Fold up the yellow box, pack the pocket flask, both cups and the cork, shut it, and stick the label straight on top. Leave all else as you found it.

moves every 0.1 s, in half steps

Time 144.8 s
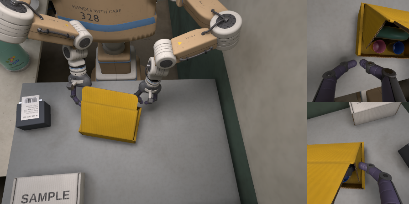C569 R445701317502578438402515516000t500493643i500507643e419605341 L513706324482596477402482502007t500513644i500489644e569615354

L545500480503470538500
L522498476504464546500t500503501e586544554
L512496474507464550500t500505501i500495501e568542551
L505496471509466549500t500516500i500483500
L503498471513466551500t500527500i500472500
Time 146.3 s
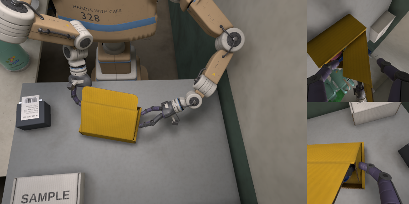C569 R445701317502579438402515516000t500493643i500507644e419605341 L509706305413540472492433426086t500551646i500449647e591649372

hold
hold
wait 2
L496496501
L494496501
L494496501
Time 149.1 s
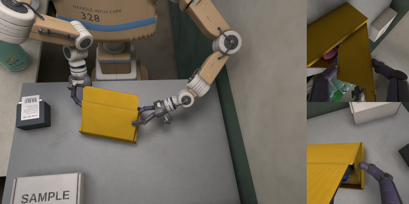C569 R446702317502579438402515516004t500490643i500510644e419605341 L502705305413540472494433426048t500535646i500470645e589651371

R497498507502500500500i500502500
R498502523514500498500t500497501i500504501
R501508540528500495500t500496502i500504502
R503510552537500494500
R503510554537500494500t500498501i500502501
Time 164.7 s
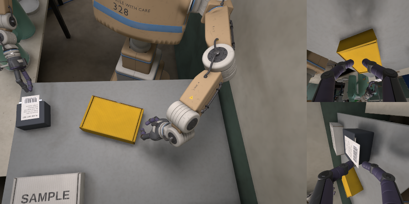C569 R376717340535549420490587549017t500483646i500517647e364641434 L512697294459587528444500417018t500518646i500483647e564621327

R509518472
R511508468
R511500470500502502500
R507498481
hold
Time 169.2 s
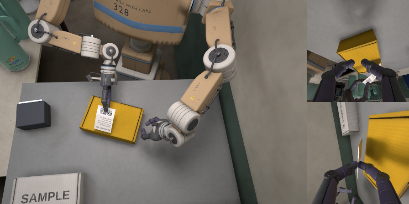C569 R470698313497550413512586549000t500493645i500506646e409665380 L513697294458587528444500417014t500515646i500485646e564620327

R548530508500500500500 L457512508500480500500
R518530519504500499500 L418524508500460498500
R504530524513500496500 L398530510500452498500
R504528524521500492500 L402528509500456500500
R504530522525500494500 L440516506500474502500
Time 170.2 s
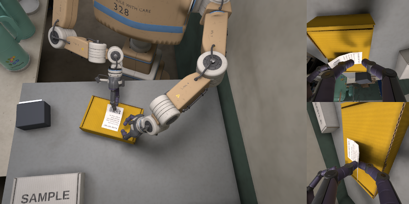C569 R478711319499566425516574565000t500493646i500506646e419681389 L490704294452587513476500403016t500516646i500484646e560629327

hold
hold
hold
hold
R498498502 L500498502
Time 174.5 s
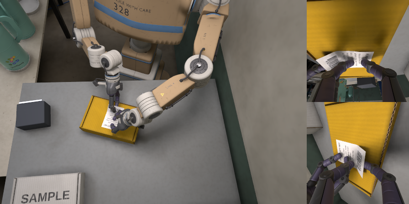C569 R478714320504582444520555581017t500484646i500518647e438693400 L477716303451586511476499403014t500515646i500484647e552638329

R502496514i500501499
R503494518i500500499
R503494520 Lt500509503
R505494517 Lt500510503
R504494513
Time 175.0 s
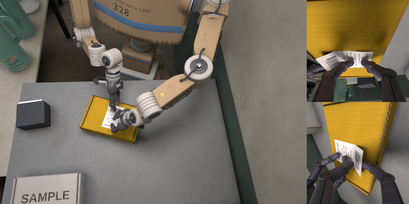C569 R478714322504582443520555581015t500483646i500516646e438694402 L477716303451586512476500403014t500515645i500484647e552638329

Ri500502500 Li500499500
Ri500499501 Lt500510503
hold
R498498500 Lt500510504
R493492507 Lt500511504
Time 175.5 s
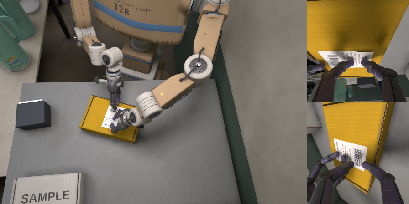C569 R478714323504582444520555581016t500483646i500516647e439694402 L477716303451586511476499403015t500515645i500484647e552638330

R468472528
R437456545t500493500i500507500e519524552 L503508506
R414454543t500490500i500510500e515522552 L501490508t500512504
R402456531e508514537 L501474518
R395458524500500502500e506508523 L501472542t500505502i500501500
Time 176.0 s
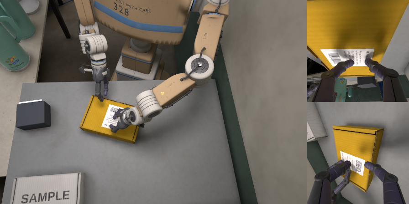C569 R462704331505583444520554581032t500475646i500524647e443699413 L477714305451587512476500403026t500526649i500483647e553637329

R404464523e497502509 L505484562t500494498
R442476516e492500499 L503504552t500491497
L499520529t500492497
L498526513
L501522504
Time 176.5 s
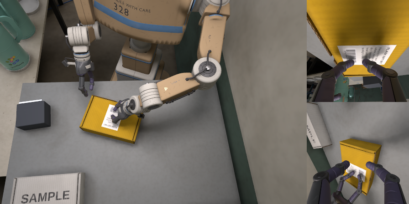C569 R449700334505583444520554582036t500474646i500526647e443699414 L477716314452587512476500403017t500518646i500484647e559639328

hold
L503510506
R498498502
Lt500501501
Li500499500
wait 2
L505500505t500501502
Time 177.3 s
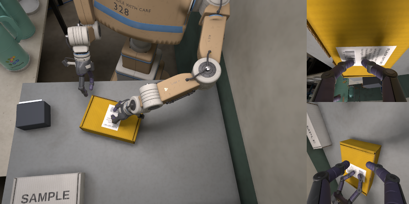C569 R449700334504583444520554581036t500474646i500526647e443699414 L477717314451586511476499403015t500516645i500484646e559640328

L515466504t500502502
L531432501t500509501i500492500
L554424497t500510500i500490500
L576434495t500508499
L588450493
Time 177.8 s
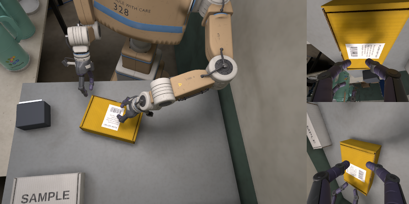C569 R449700334504583444520555581036t500474646i500526647e443699415 L488703313451587511476500403034t500526647i500476647e571632327

L584462492
L552478497
L518490501
hold
hold
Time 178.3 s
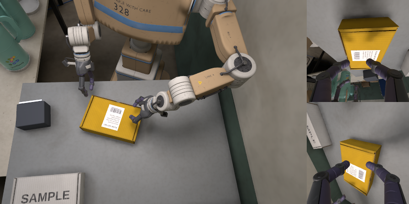C569 R449700334504583444520554581036t500474646i500526647e443699414 L499698312451587512476500403036t500527646i500474647e582629327

hold
hold
hold
hold
hold
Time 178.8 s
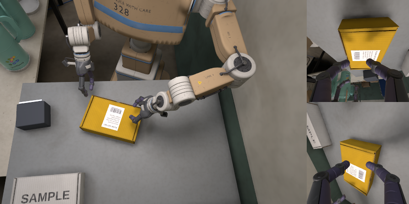C569 R449700334504583444520554581036t500474646i500526647e443699414 L499699312452587512476500403036t500527646i500474647e581629327

hold
hold
hold
hold
hold
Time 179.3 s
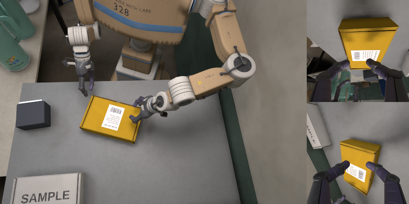C569 R449700334504583444520554581036t500474646i500526647e443699414 L499699311452587512476500403036t500527646i500474647e581629327

done
